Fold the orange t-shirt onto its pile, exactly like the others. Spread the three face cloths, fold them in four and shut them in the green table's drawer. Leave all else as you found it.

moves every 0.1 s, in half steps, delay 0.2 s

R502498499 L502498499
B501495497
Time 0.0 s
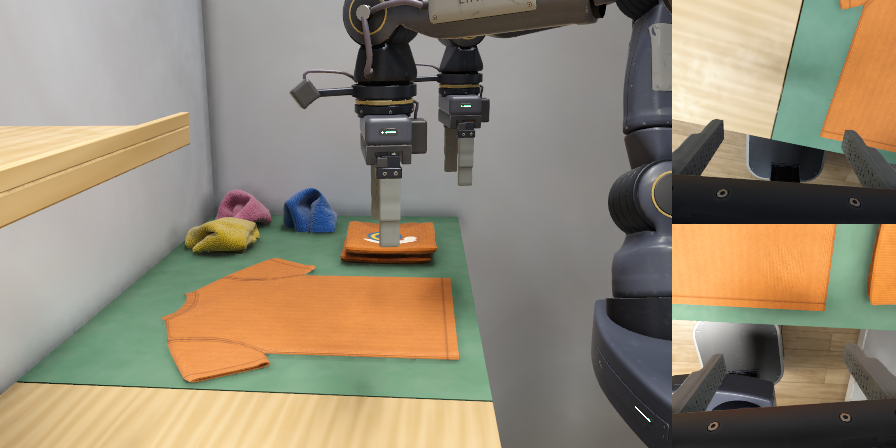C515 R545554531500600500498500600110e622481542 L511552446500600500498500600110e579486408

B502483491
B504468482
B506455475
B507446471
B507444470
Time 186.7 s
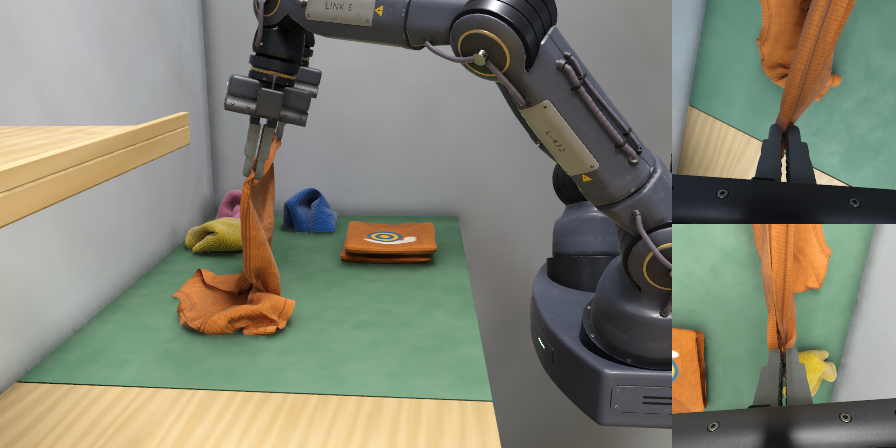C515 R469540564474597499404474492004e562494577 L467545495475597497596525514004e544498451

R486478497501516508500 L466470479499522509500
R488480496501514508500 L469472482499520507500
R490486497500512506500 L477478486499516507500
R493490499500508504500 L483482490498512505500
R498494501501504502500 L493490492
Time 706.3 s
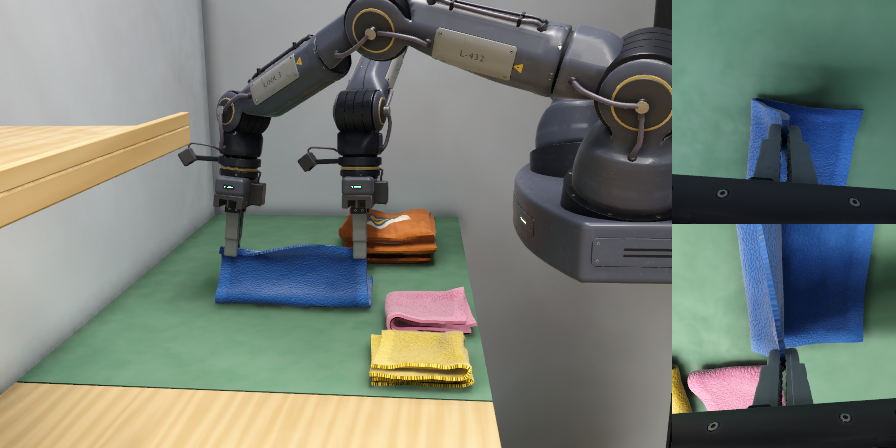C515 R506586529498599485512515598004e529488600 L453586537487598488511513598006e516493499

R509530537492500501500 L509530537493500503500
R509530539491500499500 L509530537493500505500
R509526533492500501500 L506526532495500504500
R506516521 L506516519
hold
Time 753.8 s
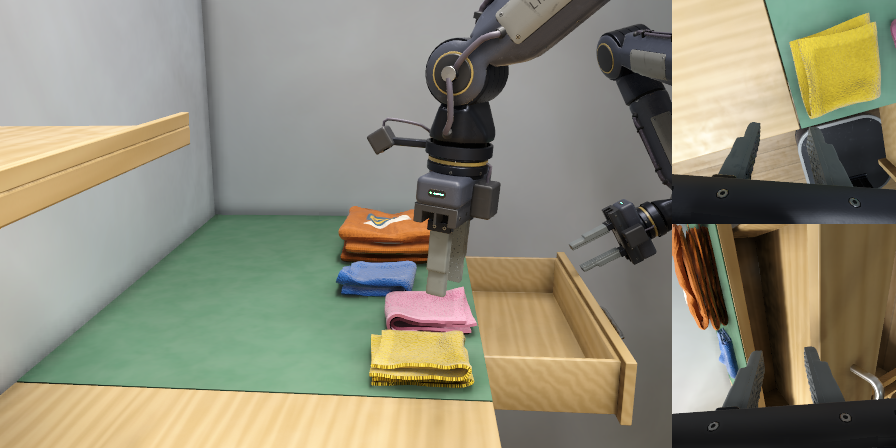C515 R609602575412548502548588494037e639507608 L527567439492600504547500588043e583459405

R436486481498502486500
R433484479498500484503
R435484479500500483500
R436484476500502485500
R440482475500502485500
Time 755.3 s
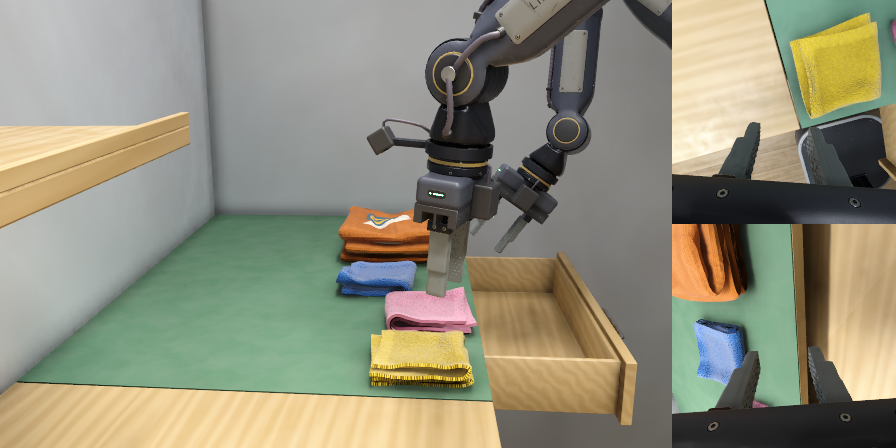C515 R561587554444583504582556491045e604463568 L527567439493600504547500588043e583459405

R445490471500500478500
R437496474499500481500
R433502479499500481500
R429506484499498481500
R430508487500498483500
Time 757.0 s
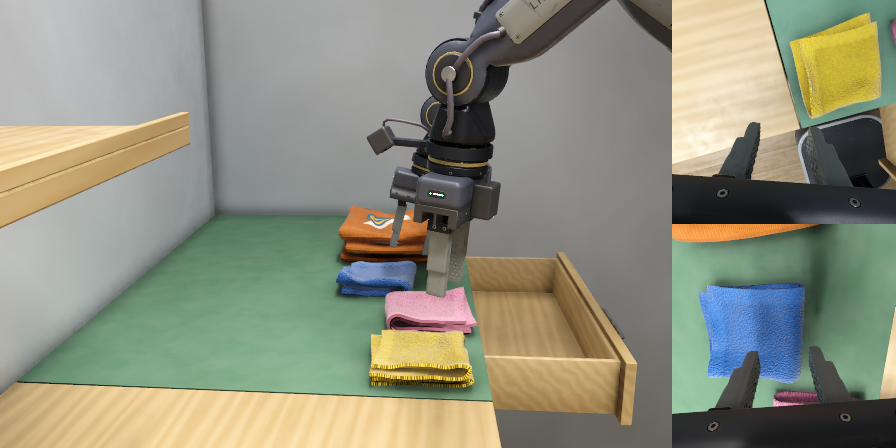C515 R527587542475597502597525492045e587467527 L527567439493600504547500588043e584459405

R496532502501506502500
R496546502500508504500
R496550502500510504500
R496546502499508503500
R496534500501506502500
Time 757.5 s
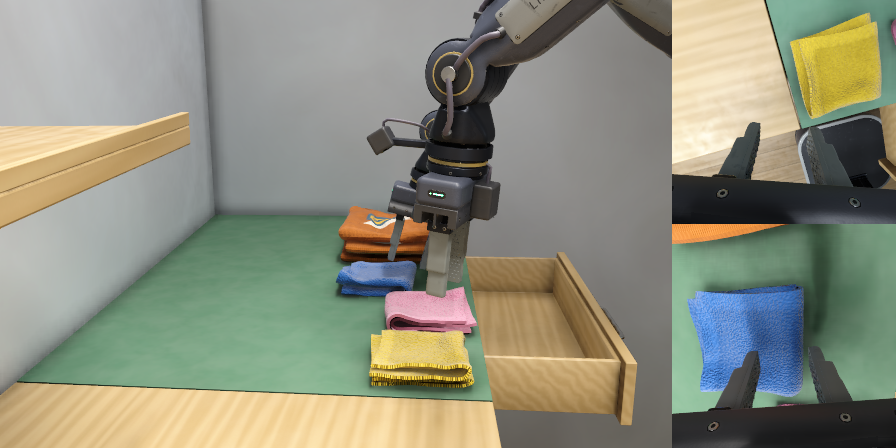C515 R526594543474597503596526487045e584471527 L527567439493600504547500588043e584459405

R498518501501504502500
hold
hold
hold
R503500501
R503502501
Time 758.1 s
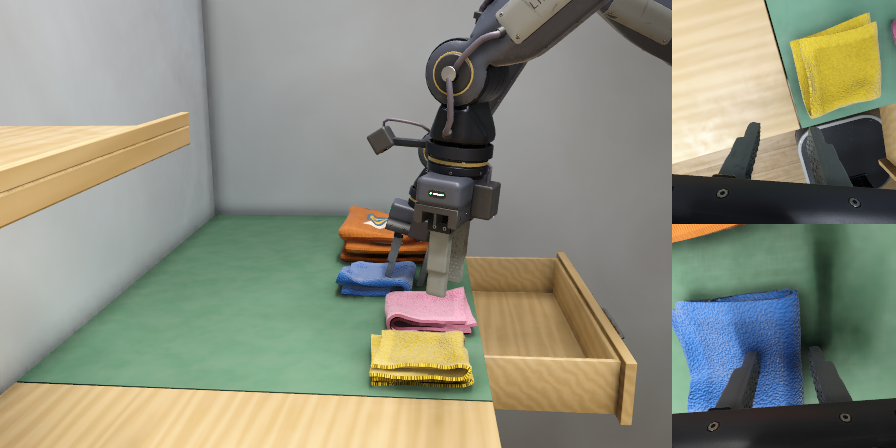C515 R525601543473596505595527483045e580477527 L527567439492600504547500588043e584459405

R501504502
R500504500
R500504500
hold
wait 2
R500504500500500500496
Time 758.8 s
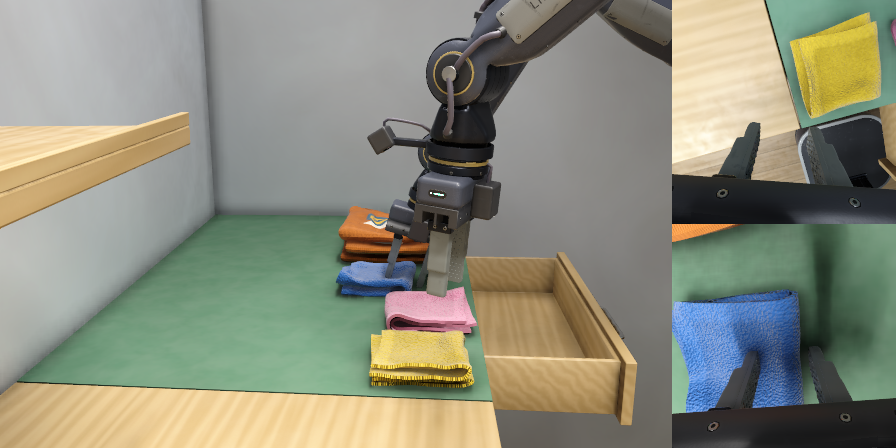C515 R525601543473596505595527484045e580478527 L527567439492600504547500588043e584459405

R498504501
R498504501501500502491
R496504502
R496504502499500503486
R498502501
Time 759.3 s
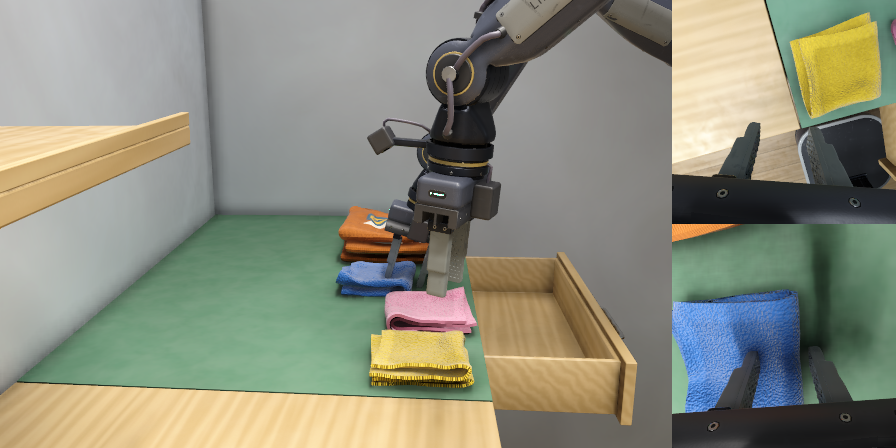C515 R525601543474596505595527484040e580478526 L527567439492600504547500588043e583459405

R500500500500500500494
R500502500
R500504500500500500494
R498504501
R499504503500500500494
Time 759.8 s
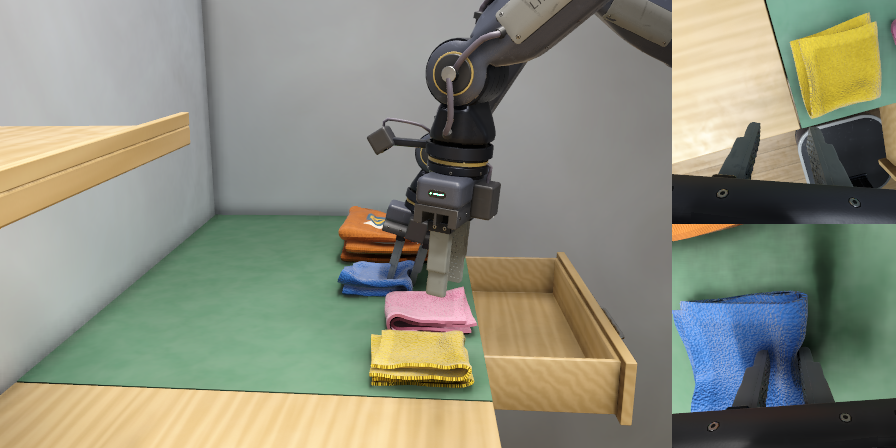C515 R524601543473596505595528484022e580479527 L527567439492600504547500588043e584459405

hold
R501506502499500498494
hold
R500506500500500500494
hold
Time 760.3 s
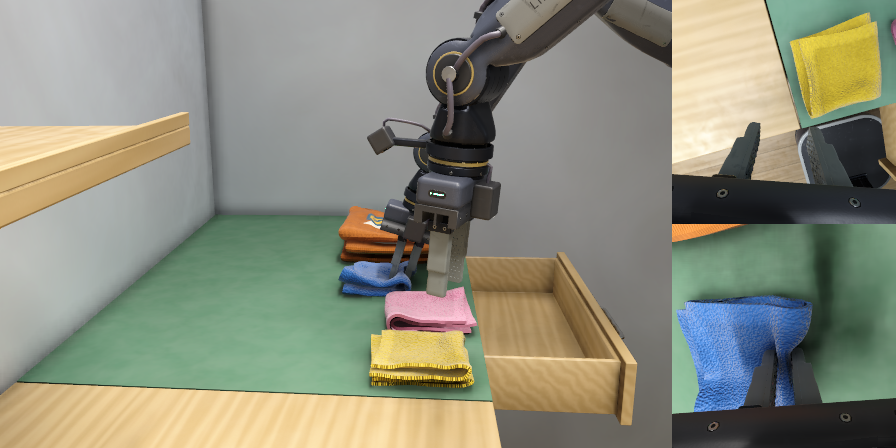C515 R523601543473596504595528484013e580479527 L527567439492600504547500588043e584459405

R501506502499500498495
R501506502499500498495
R501506502500500500495
hold
hold
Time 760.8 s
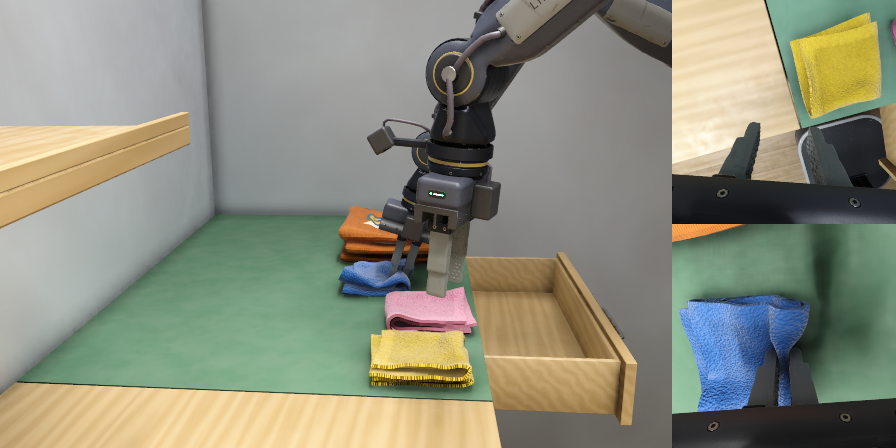C515 R522601543472596504595528484009e580479527 L527567439492600504547500588043e583459405

hold
R503504501
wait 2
R505492502502500504500
R505480502503498512500
R506468500503494518500
R508460499503494518500
R509456501503494518500
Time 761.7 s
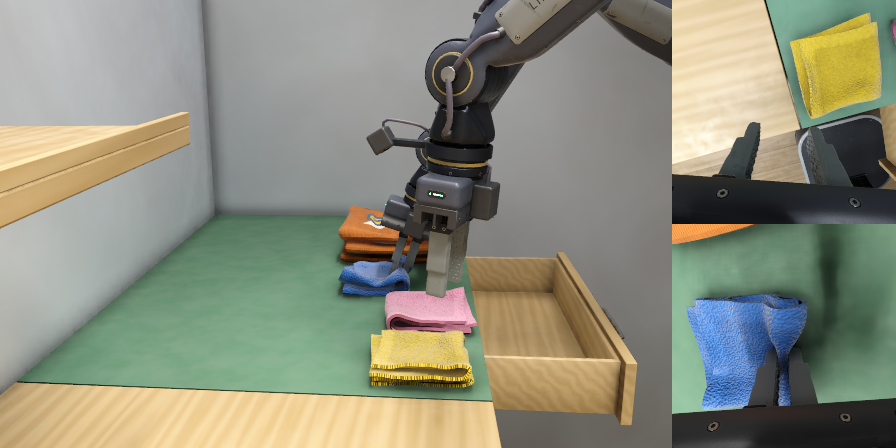C515 R523599543469595505594532484009e581476528 L527567439493600504547500588043e584459405

R509460501503490518500
R513460499501486519500
R519462499500482517500
R523460499500478517500
R525460498500476515500
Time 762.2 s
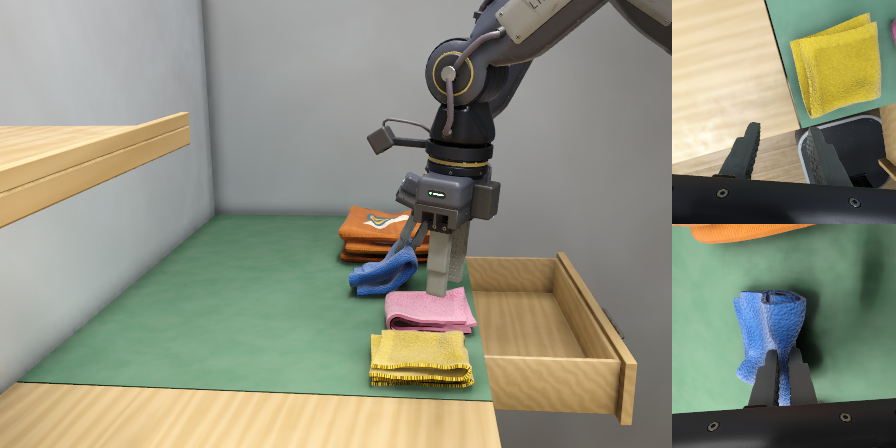C515 R525588543453588504588547493009e588467539 L527567439493600504547500588043e584459405

R525464498497476514500
R525468498497476514500
R521474498498480512500
R514478498499484509500
hold
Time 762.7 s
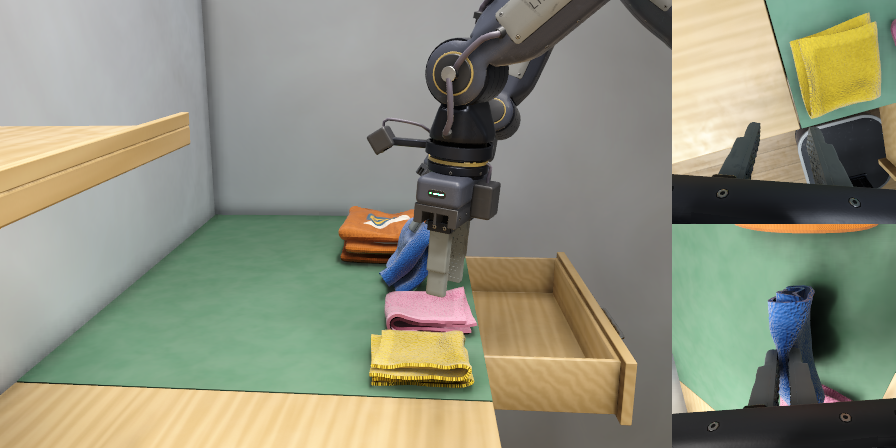C515 R531579543442581493581558510009e599462560 L527567439493600504547500588043e584459405

R504496498
hold
hold
hold
hold
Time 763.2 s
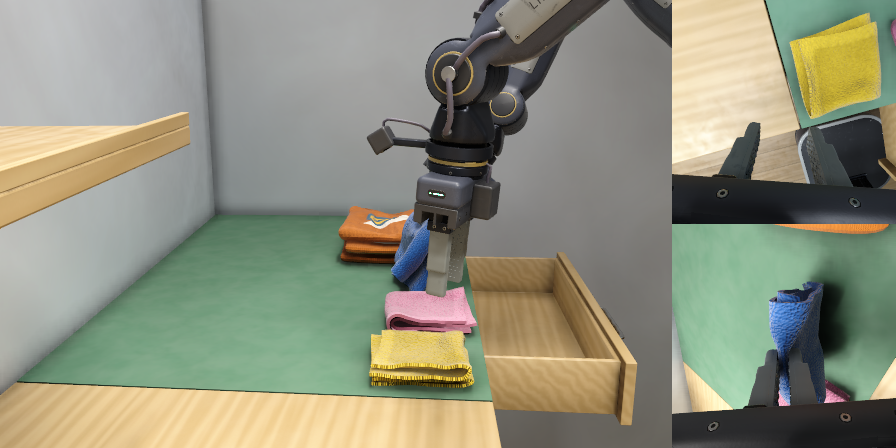C515 R533576542440579488578561515009e603462565 L527567439493600504547500588043e584459405

hold
R512496502501492502500
R522492502501484502500
R530490505501478502500
R534488504501476502500
R538488504500474500500
R540488503498472501500
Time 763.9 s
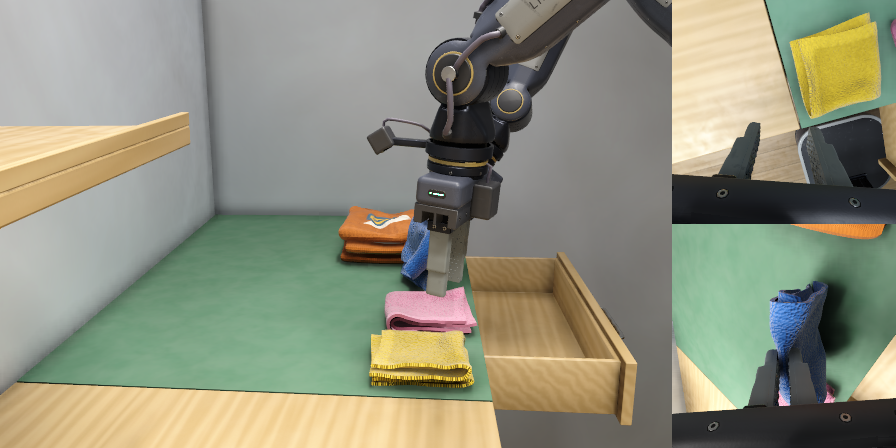C515 R537575543442579482575561524009e608462571 L527567439493600504547500588043e584459405

R543490504499470503500
R543490504501468502500
R543492504500468500500
R543496506500470500500
R542500507500470500500
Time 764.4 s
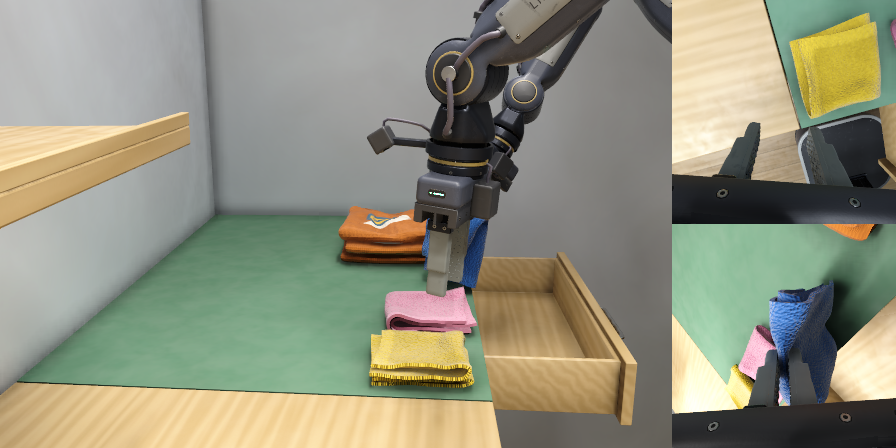C515 R548572544448579467566562543009e622466586 L527567439493600504547500588043e584459405

R544502508500466500500
R547504509502466499500
R549506510502466499500
R549508510502464499500
R550512512502464499500
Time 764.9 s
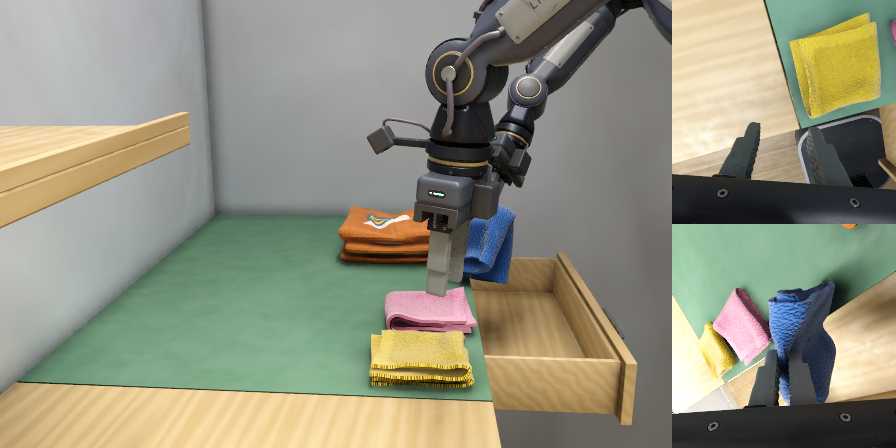C515 R560573547460579454552561560009e636474597 L527567439493600504547500588043e584459405

R546514512502466499500e528532521
R543514511502468499500e520532518
R537516511502470499500
R531518511504474498500
R523522510504478498500
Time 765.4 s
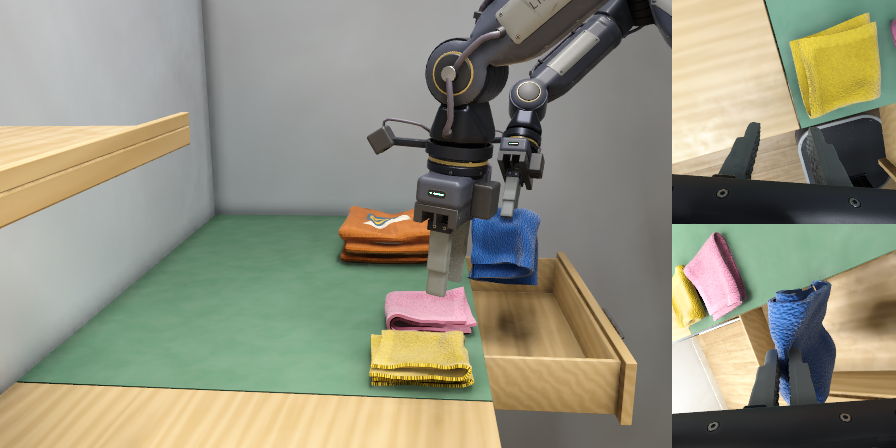C515 R571577550476580445532560574009e644482603 L527567439493600504547500588043e584459405

R521526509503480501500
R518534508503482501500
R516540508504484498500
R515544509504484498500
R515546509503486501500
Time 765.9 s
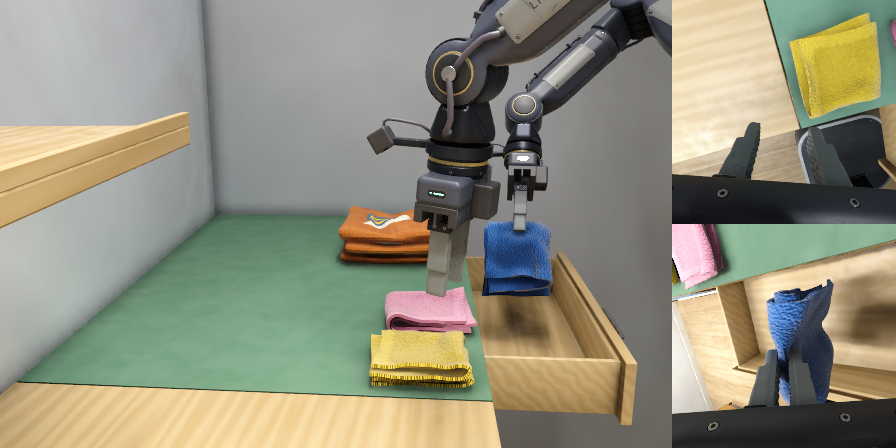C515 R577584553487582444518558580009e644488605 L527567439492600504547500588043e583459405

R513544510503490501500
R509542511504492500500
R506536515504494500500
R505532517e498530505
R505532522504498500500e502528506
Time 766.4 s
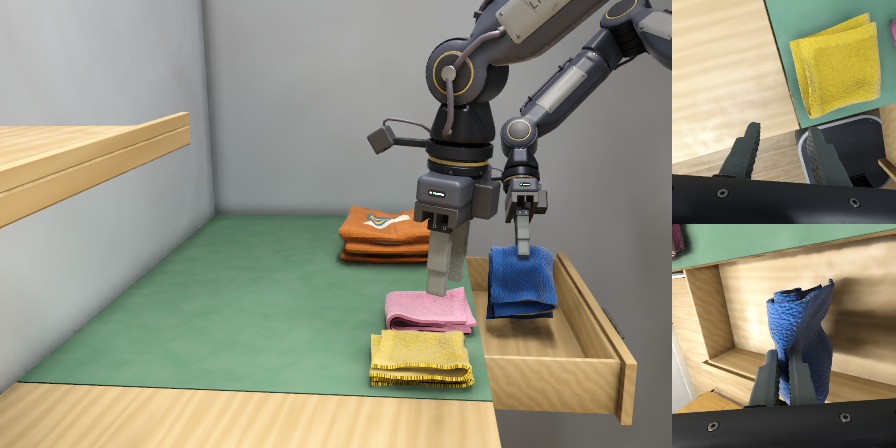C515 R580597556493583445510556582008e641496607 L527567439492600504547500588043e583459405

R505530522e497524503
R505528524504500500500e496516502
R504526526506500500500e496516502
R506524530508500499500e498510501
R505524533509500501500
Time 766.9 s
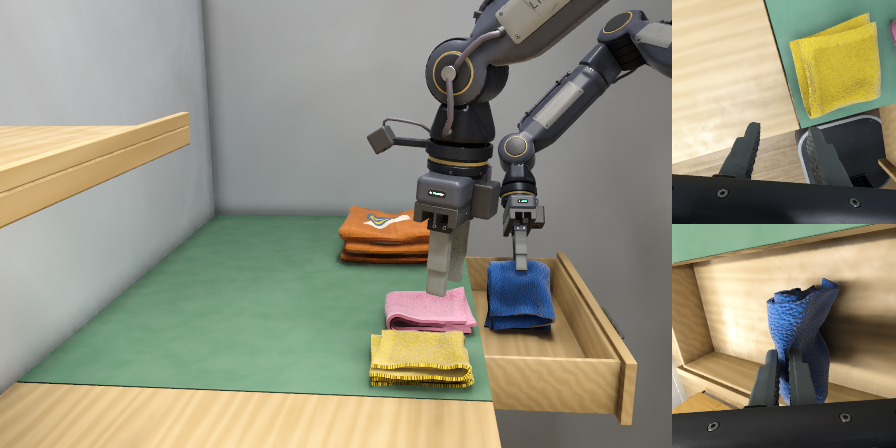C515 R581605562493585447510553584008e641502608 L527567439493600504547500588043e583459405

R505524533511500500500
R505524535513500499500
R505522535513498499500
R506524536513498499500
R505524535512500497500
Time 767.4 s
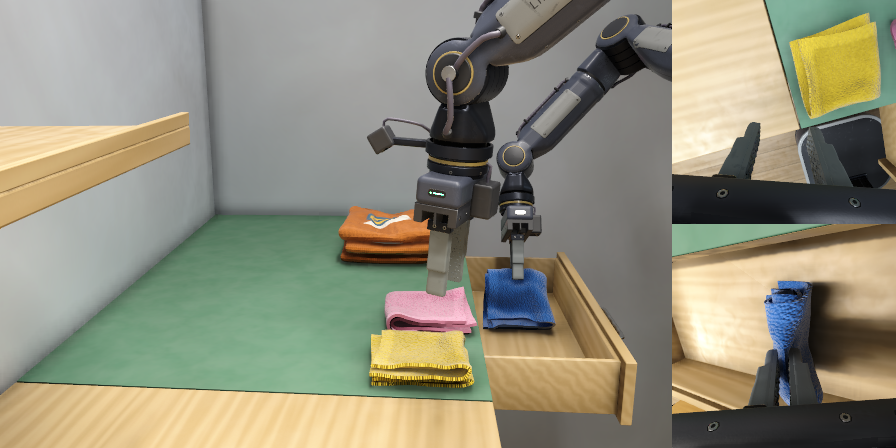C515 R582612571494589454510546588008e640505608 L527567439492600504547500588043e584459405

R505524535513500499500
R505524535513500499500
R507524534514500498500
R505524533514500498500
R506522530513500499500
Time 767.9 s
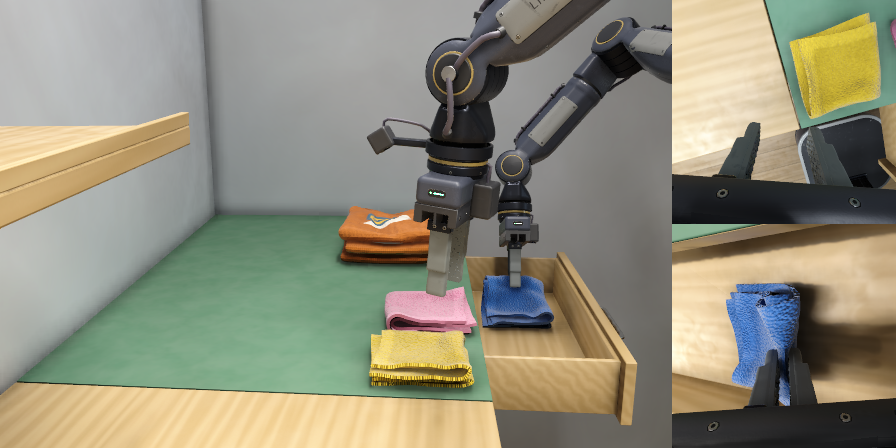C515 R583619581496593463511537592008e638506608 L527567439492600504547500588043e584459405

R503520529513500499500
R505520528513500499500
R505520528513500499500e488510498
R505518528513500499500
R503514524510500498500
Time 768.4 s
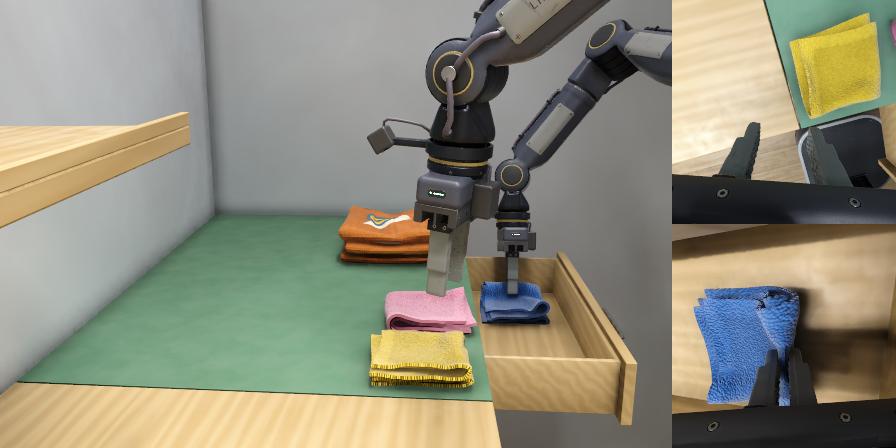C515 R584625589497596473511527596008e635507607 L527567439492600504547500588043e584459405

R502510516508500499500
R503506507506500500500
hold
hold
R503500501502500499504
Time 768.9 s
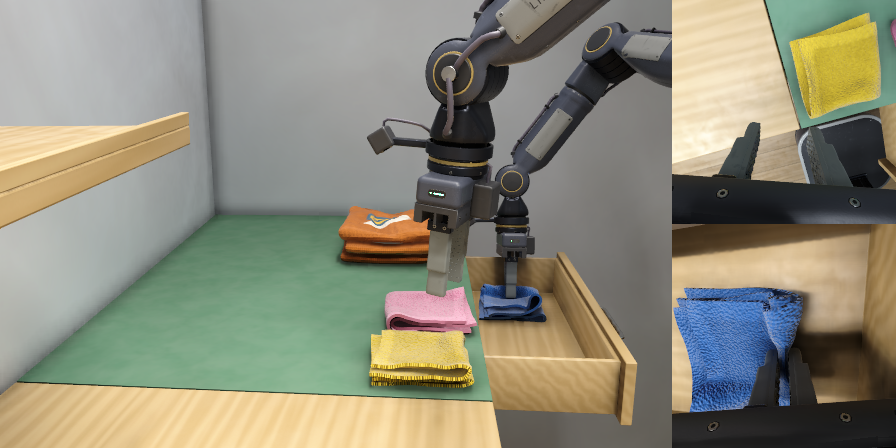C515 R584628594497598479511521597008e633508607 L527567439492600504547500588043e584459405

R503500501502500499509
hold
R503500501500500500510
R501500502500500500504
R503500501502502499509
hold
R501498497500500500504
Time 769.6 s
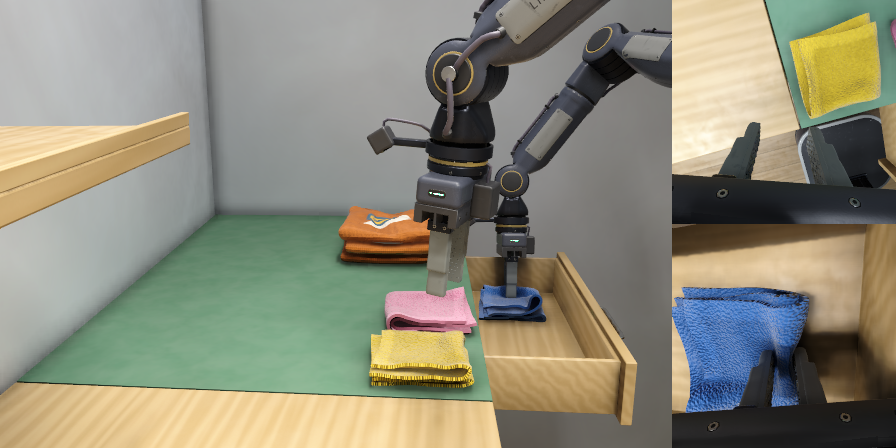C515 R584628594498598479511521597018e633508607 L527567439493600504547500588043e584459405

R500498500
R501498502500500500506
hold
R502498499502500499505
hold
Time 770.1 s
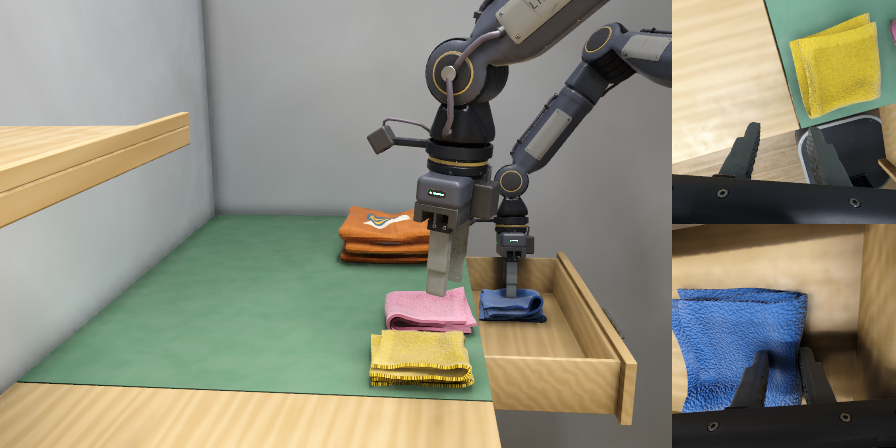C515 R584628595498598480512521597028e633508607 L527567439492600504547500588043e584459405

R502498499503500501504
hold
R502498499500500500500
R503498501
R503498501500500500503
